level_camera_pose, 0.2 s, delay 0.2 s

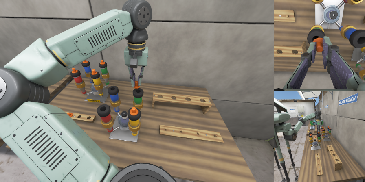R -2 285 381, 0 100 0, -99 0 13, 13. Base. Head 8 42. Camera 590, 0 67 74, 100 0 0
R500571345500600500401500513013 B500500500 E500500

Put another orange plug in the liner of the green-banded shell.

R502573345500600500401500513008
